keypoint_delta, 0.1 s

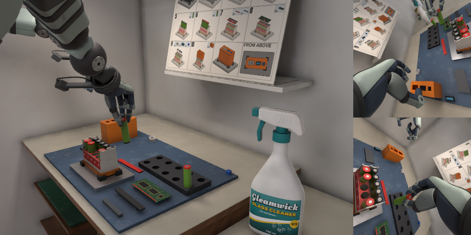R -139 212 715, 11 99 10, 29 -13 95, 11, tips 13 28 104, 20 51 105, 5 52 105, -8 35 47. L -255 192 965, 0 100 0, -98 0 17, 31, tips 12 -9 91, 13 -70 92, 5 -37 62, -8 -34 55. Base. Camera 378, -1 28 96, 100 2 0

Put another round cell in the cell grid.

R447487500511498516504500495t501512496i499492497m500495497r500501499 L499500500497500501505500499t500500500i500500500m500500500r500500500 B500500500
